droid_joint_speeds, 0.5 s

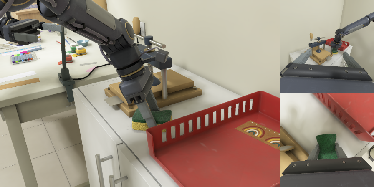R joints -7 49 12 83 122 -56 89, 593 -145 26, 27 -23 -94, -65 -76 0, 51. L joints 25 9 -8 129 85 70 30, 426 198 210, 64 -76 -7, -77 -64 -1, 110. Torso joints 429. Camera 287 -719 396, 39 82 -42, 89 -46 -7

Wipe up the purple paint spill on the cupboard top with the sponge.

[-0.03, -0.16, -0.02, 0.34, -0.05, 0.09, 0.19, 0.55, 0.00, 0.00, 0.00, 0.00, 0.00, 0.00, 0.00, 0.00, 0.000]
